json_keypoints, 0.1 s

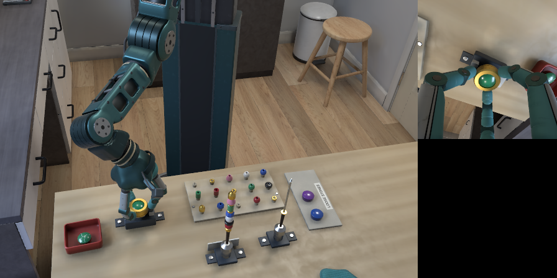R 481 -17 57, 0 0 -100, 34 -94 0, 41, tips 0 -29 153, 24 14 153, -25 15 153. Base. Camera 1094 245 835, -74 -13 -66, -19 98 3
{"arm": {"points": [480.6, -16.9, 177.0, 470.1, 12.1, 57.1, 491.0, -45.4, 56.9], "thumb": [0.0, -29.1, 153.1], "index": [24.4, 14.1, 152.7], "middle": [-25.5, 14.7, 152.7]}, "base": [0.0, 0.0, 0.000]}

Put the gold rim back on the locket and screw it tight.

{"arm": {"points": [481.4, -17.5, 175.9, 479.6, 4.5, 56.0, 483.3, -38.9, 55.9], "thumb": [0.0, -14.1, 147.0], "index": [8.4, 5.1, 144.7], "middle": [-7.5, 4.7, 144.7]}, "base": [0.2, 0.0, 0.000]}
